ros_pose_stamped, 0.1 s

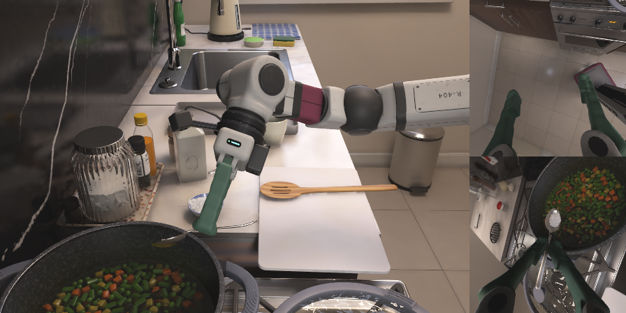R 589 -441 187, 69 22 -69, -50 -55 -67, 5. L 291 286 330, 41 0 -91, -29 -95 -13, 100. Camera 857 -92 542, -58 -64 -50, -73 68 -1
right_pose: {position: {x: 0.5888, y: -0.4413, z: 0.1867}, orientation: {x: -0.833, y: 0.390, z: -0.287, w: 0.267}}
right_gripper: {position: 0.0049}
left_pose: {position: {x: 0.2910, y: 0.2864, z: 0.3296}, orientation: {x: -0.965, y: 0.156, z: -0.208, w: 0.035}}
left_gripper: {position: 0.1000}

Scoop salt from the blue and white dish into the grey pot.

right_pose: {position: {x: 0.5877, y: -0.4426, z: 0.1868}, orientation: {x: -0.799, y: 0.409, z: -0.289, w: 0.333}}
right_gripper: {position: 0.0000}
left_pose: {position: {x: 0.2907, y: 0.2865, z: 0.3298}, orientation: {x: -0.965, y: 0.156, z: -0.208, w: 0.035}}
